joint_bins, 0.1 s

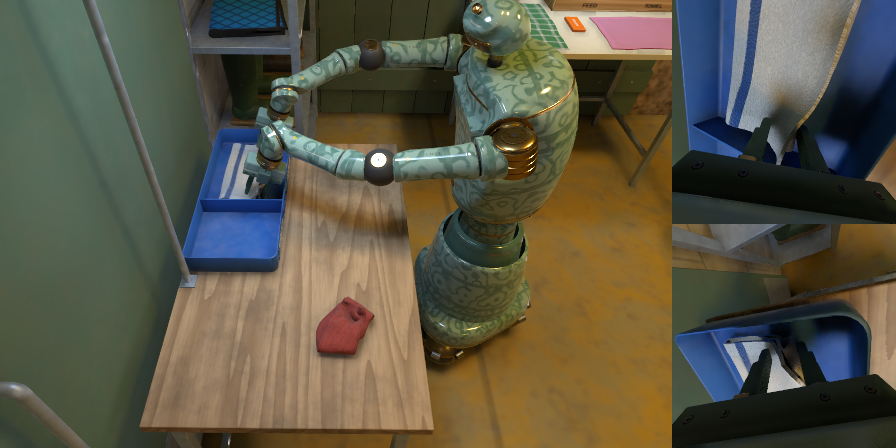R joints 104 6 -111 39 -104 70 -73, 751 -120 833, 36 1 -93, -93 1 -36, 36. L joints 91 2 -63 34 75 -88 -34, 758 109 839, 38 1 -93, -93 0 -38, 36. Torso joints 214. Base. Camera 525 1145 1796, 0 -69 -72, -100 0 1

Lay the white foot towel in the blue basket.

132 131 127 135 129 135 128 84 129 132 126 136 138 116 136 85 128 128 128 128
